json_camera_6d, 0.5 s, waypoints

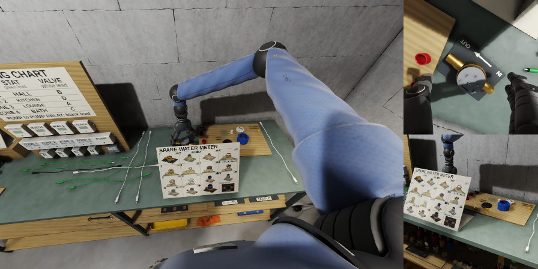R -119 35 999, 0 69 72, -89 34 -32, 152, tips 0 -93 177, 15 90 178, -15 91 178. Base. Head -16 46. Camera 826, 0 -69 -72
{"arm": {"position": [-0.119, 0.035, 0.999], "rotation": [0.466, 0.641, -0.610, -0.885, 0.337, -0.321], "gripper": 0.152, "thumb": [0.000, -0.093, 0.177], "index": [0.015, 0.090, 0.178], "middle": [-0.015, 0.091, 0.178]}, "base": [0.000, 0.000, 0.000], "head": [-0.279, 0.803]}

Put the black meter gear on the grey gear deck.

{"arm": {"position": [-0.099, -0.007, 0.987], "rotation": [0.391, 0.668, -0.633, -0.920, 0.282, -0.272], "gripper": 0.129, "thumb": [0.000, -0.076, 0.176], "index": [0.015, 0.072, 0.178], "middle": [-0.015, 0.073, 0.178]}, "base": [0.000, 0.000, 0.000], "head": [-0.277, 0.803]}
